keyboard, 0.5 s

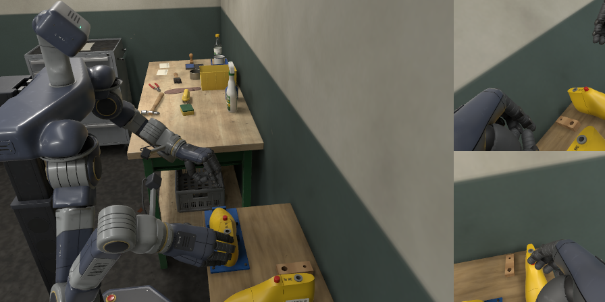R -50 572 581, 21 72 67, 96 0 -29, 81, tips 15 -2 124, 21 95 126, 4 95 125, -12 95 122, -27 93 108. L -57 602 835, 44 85 -28, -79 52 34, 0, tips 20 -41 99, 16 -64 128, 5 -43 88, -10 -38 74, -22 -37 63. Base. Camera 823, -1 51 86, 100 2 0

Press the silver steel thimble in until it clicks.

R> x1 L> r1 z96 thumb -3 36 6 index 3 -23 -4 middle -1 -51 19 ring -2 -60 30 little -7 -63 29
